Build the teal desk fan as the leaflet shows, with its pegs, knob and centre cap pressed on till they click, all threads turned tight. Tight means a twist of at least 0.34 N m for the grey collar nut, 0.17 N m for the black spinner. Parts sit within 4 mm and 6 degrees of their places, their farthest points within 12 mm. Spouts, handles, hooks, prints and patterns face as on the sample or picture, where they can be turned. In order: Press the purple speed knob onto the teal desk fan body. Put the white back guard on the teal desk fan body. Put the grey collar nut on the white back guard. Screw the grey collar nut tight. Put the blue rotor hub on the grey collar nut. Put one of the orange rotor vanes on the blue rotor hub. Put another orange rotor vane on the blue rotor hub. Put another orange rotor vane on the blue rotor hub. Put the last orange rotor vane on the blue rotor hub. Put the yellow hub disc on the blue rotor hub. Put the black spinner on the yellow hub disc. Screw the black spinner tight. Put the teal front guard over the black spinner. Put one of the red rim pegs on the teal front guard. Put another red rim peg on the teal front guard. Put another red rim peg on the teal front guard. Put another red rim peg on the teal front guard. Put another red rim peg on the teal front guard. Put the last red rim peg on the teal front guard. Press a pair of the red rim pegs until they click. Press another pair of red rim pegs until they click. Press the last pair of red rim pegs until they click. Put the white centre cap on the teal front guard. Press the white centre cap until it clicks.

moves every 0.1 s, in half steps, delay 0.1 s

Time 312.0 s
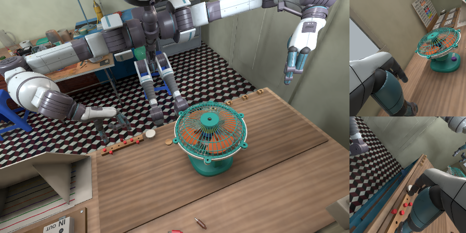C546 R417640366517597481587495549059t522502655i521609655m509554593e300589430 L586597379492599485541517590038t522482653i522402655m509446592e619573518

R503514494509486509500t500505499i502490487
R502522496506492505500t500508500i503491484
R500524500502496502500t501509498i503491487
R500522500t501510493i502491493
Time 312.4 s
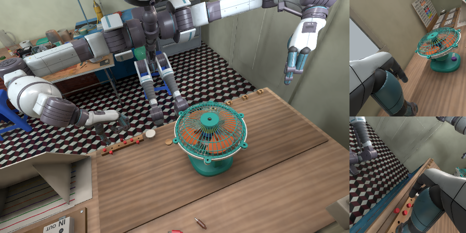C546 R418643365514598488583495556046t522508653i524594639m509554593e305588422 L586597379492599485541517590038t522482653i522402655m509446592e619573518

R500516500t501511486i501490498
R500512500t502511482i501494500
Rt501510486i500495500
Rt501509493i501495500
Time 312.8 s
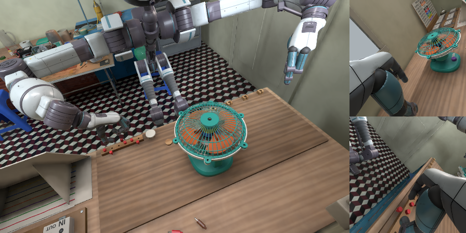C546 R418646365513598488583496556026t524522638i526584636m509554593e305588422 L586597379492599485541517590038t522482653i522402655m509446592e619573518

Rt500510498i500496500
R500500500
Rt500504499
Rt500502500
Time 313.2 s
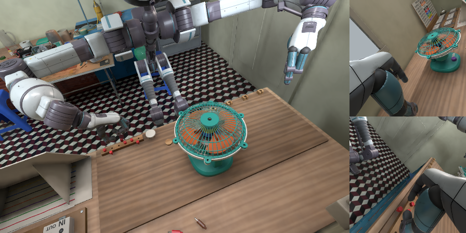C546 R418646365513598488583496556014t524533634i526580636m509554593e305588422 L586597379492599485541517590038t522482653i522402655m509446592e619573518

Rt500502500
hold
Rt500502499i500497499m500500499
Rt500500499i500500499m499500500
Rt500501500i500501500m499500500
Rt500501500i500501500m500500501
hold
Rm501500500
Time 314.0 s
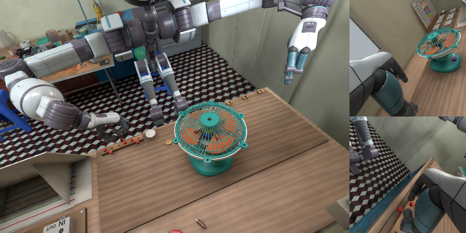C546 R418646365513598488583496556010t524536633i526580635m508554593e305588422 L586597379492599485541517590038t522482653i522402655m509446592e619573518

hold
R500504500
R500514500502500500500
R500524500
R500530500
R500530500
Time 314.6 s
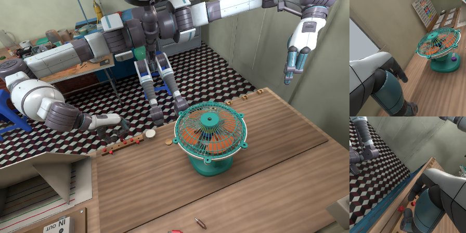C546 R418649365513598489583495556010t524536633i526580635m509554593e305589422 L586597379492599485541517590038t522482653i522402655m509446592e619573518

R500528500
R500522502
R500512502
hold
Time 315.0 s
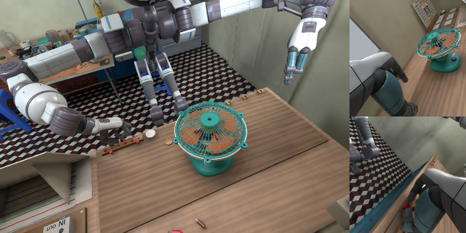C546 R418654365513598489583495556010t524536633i526580635m509554593e306590421 L586597379492599485541517590038t522482653i522402655m509446592e619573518

hold
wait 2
Rt500504500i500496500
hold
Rt500504500i500495500
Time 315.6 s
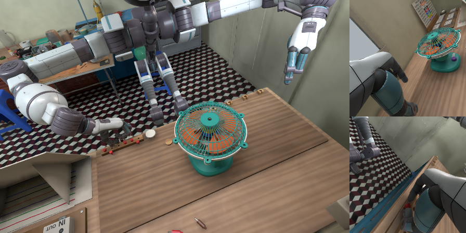C546 R418655366513598489583495556007t524538633i526578635m509554593e306590422 L586597379492599485541517589038t522482653i522402655m509446592e619573518

Rt500503500i501495500
Ri501495500
Rt500503500i501495500
Rt500503500i500495500
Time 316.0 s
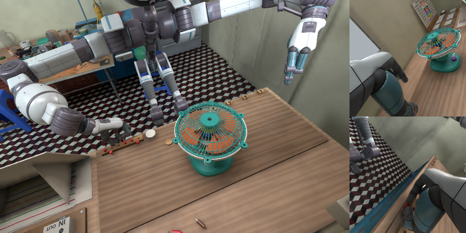C546 R418655366513598489583495556001t524541633i527572635m509554593e306590422 L586597379492599485541517590038t522482653i522402655m509446592e619573518

Rt500500499i500499500
Rt500503498i500498498m500500498
Rt501506496i501495496m500499496
Rt501508497i501494496
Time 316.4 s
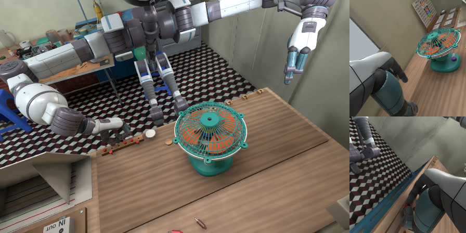C546 R418655366513598489583495556000t524542633i527570635m509554592e306590422 L586597379492599485541517590038t522482653i522402655m509446592e619573518

Rt501508497i501493497m500500496
R500494500m500500496
R500486500i501492497m500500496
R500478498t501508497m500500496
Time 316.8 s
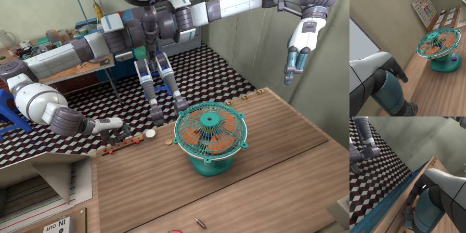C546 R418654366513598489583495556000t524543633i527570635m509554587e306590422 L586597379492599485541517590038t522482653i522402655m509446592e619573518

R500474500m500500496
R500472500
R500474500m500500496
R500482500
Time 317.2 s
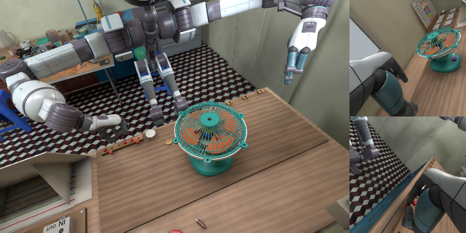C546 R418649366513598488583495556000t524543633i527570635m509554582e305590422 L586597379492599485541517589038t522482653i522402655m509446592e619573518

hold
Rm500502498
hold
hold
R494482497500510500500
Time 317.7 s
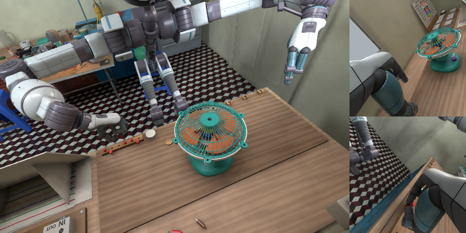C546 R418647366513598489583495556000t524543633i527570635m509556579e305589422 L586597379492599485541517590038t522482653i522402655m509446592e619573518

R491464491500524500500
R510444481502542500500e491486513
R539438472502554502500e503476494
R570436464502560502500
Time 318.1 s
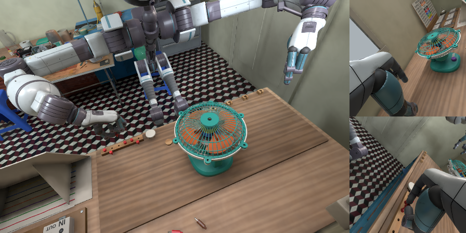C546 R418639363510599487592495539000t524543633i527570635m509556578e303588425 L586596379492599485541517589038t522482653i522402655m509446592e619573518

R587442457502562502500
R597444456502564500500
R597444456500564500500e555454444
R597444456498564500500e561446442
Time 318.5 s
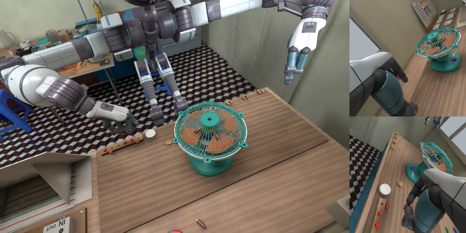C546 R435628355502599488600497496000t524543633i527570635m509556578e310582417 L586597379492599485541517590038t522482653i522402655m509446592e619573518

R598442454498564500500e575436438
R600444455500564500500
R598444452500564500500
R598446452500564500500e604446435
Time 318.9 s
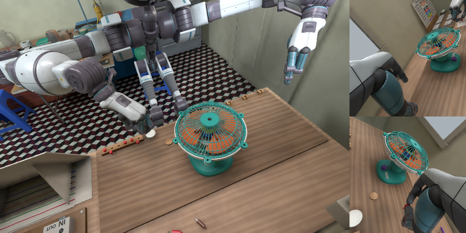C546 R453617346496599490589499454000t524543633i527570635m509556578e324570404 L586597379493599485541517590038t522482653i522402655m509446592e619573518

R598444452498564500500e614458434
R598444454498564500500e625452439
R596448454498564500500e630442450
R585466459498556500500e623448461
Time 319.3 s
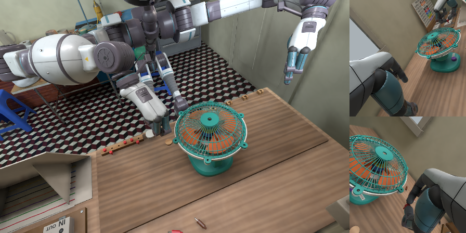C546 R472606336492600494561500421000t524543633i527570635m509556578e346561392 L586597379493599485541517590038t522482653i522402655m509446592e619573518

R570492467498546500500e602466471
R540522480498526500500
R515536492498510500500
R498530498
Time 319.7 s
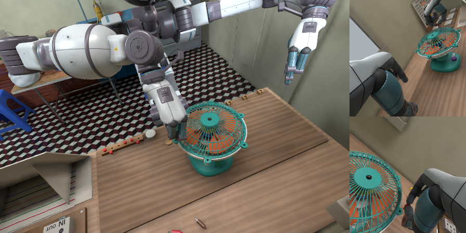C546 R484605331491600496538500408000t524543633i527570635m509556578e366553386 L587597379492599485541517590038t522482653i522402655m509446592e619573518

R496512502500500500500
hold
hold
hold
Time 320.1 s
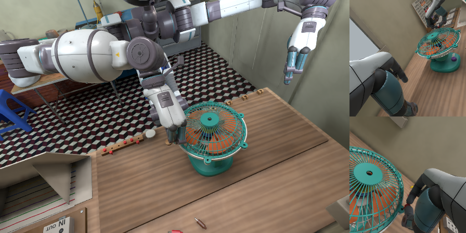C546 R483608331491600496538500407000t524543633i527570635m509556578e366555385 L586597379492599485541517589038t522482653i522402655m509446592e619573518

hold
R498506498498500500500
R498512498496500498500
R498516498
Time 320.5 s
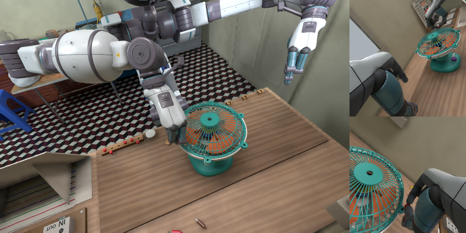C546 R483609331491599495538499407000t524543633i527570635m509556578e366555385 L586597379492599485541517589038t522482653i522402655m509446592e619573518

R498516500
R500516500
R500516500
R500512500
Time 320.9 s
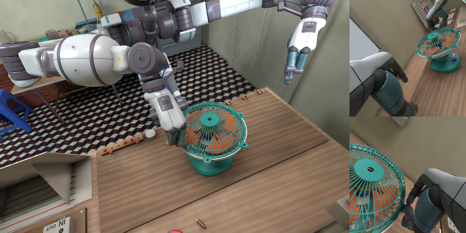C546 R483612331492600495538498407000t524543633i527570635m509556578e365557385 L586597379492599485541517589038t522482653i522402655m509446592e619573518

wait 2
Rt501506498i501494497
Rt500502499i500498499
Rt500499500i500501500
hold
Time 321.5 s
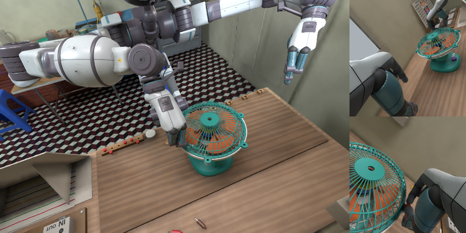C546 R483612331492600495538498407000t524543633i527570635m509556578e365558384 L586597379492599485541517589038t522482653i522402655m509446592e619573518

Rt500499500i500501500
Rt500498500i500501500
R502504500t500496500i499504500
Rt501493500i499508500m500499504
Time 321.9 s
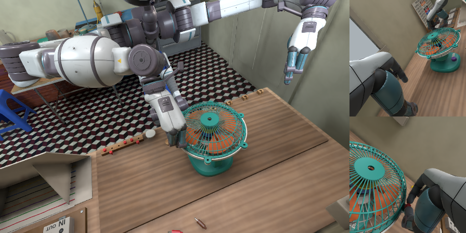C546 R483613331492600495538498407002t523541633i527571635m509556578e365558384 L586597379492599485541517589038t522482653i522402655m509446592e619573518

Rt501495500i499508500m500498508
Rt501499500i500504500m500498509
R500498500t500502500m500499509
R500490500i500499500m500500507e500488504
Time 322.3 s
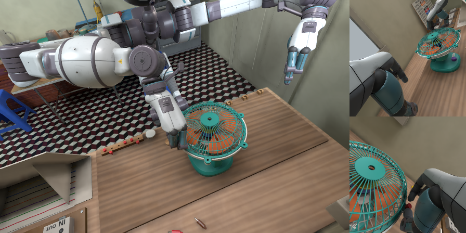C546 R483613331492600495538498407009t524536633i526579635m509554587e365558384 L586597379492599485541517590038t522482653i522402655m509446592e619573518

R500480500
R500464500
R500456500
R500454500
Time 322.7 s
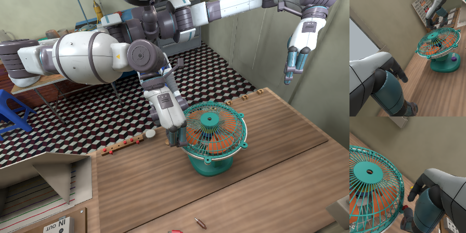C546 R483608331492600495538498407008t524538633i526578635m509554592e365556385 L586597379492599485541517590038t522482653i522402655m509446592e619573518

R500462500
R500476500
hold
hold
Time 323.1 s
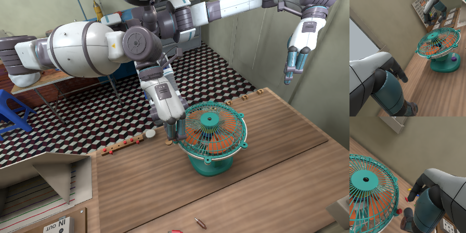C546 R483601331492600495538498408008t524538633i526578635m509554592e366553386 L586597379492599485541517589038t522482653i522402655m509446592e619573518

hold
R485510506500504500500t500499500i500501500e489496505
R468518515500510502500
R441532528500516502500
R424542536500522502500i500501500
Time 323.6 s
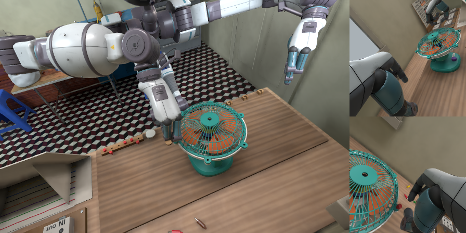C546 R479604332491599495534498406009t524537633i526579635m509554592e363553387 L586597379492599485541517589038t522482653i522402655m509446592e619573518

R411552542500526502500e434544513
R409552544500526504500e440544514
R409556544500528504500
R413554545499528506500
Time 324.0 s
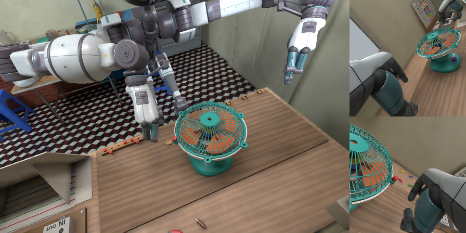C546 R462614341489599496517498402009t524537633i526580635m509554592e351560389 L586597379492599485541517589038t522482653i522402655m509446592e619573518

R418562549499528506500
R424566552499528506500e458522517
R432574555502528504500e464526514
R439576558502526504500e477526510
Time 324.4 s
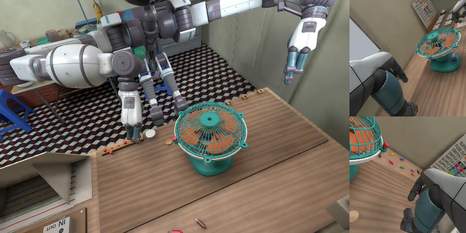C546 R446626351486599497498497400009t524537633i526580635m509554592e340565394 L586597379492599485541517589038t522482653i522402655m509446592e619573518

R448582555502524504500e485528504
R457578546502522504500e494516501
R471568529502514504500e498514498
R489550511e505510494
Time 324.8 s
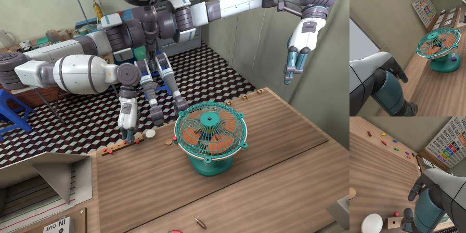C546 R435642361484599500482497402009t524537633i526580635m509554592e336570395 L586597379492599485541517589038t522482653i522402655m509446592e619573518

R498530504
hold
R500500500
hold
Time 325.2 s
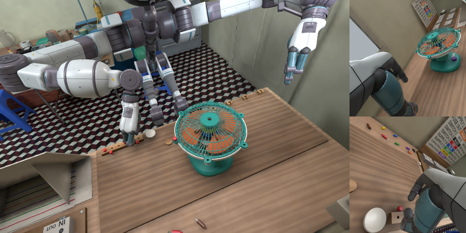C546 R435647362483598501481497402009t524537633i526580635m509554592e336572395 L586597379492599485541517590038t522482653i522402655m509446592e619573518

hold
R500512498
R500522498
R500530498
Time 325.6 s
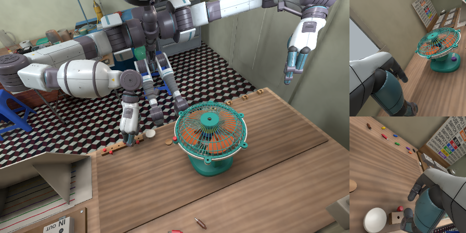C546 R435648362483598501482497402009t524537633i526580635m509554592e336572395 L586597379492599485541517589038t522482653i522402655m509446592e619573518

R500530498
R500528498
R500524500
R500514500
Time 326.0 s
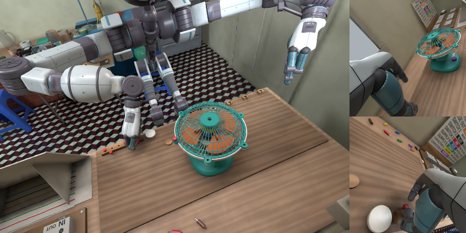C546 R435654361482598501481497402009t524537633i526580635m509554592e337575394 L586597379492599485541517590038t522482653i522402655m509446592e619573518

hold
hold
Rt500501501i500498500
Rt500505501i500495500
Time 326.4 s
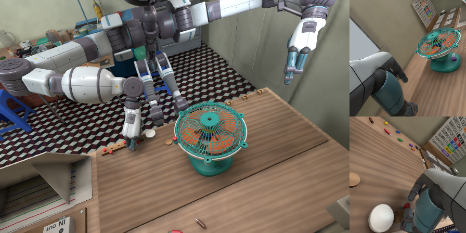C546 R435655361483598501481497402009t524537633i526580635m509554592e337576393 L586597379492599485541517589038t522482653i522402655m509446592e619573518

hold
Rt500504500i500495500
Rt500503500i500495500
Ri501495500
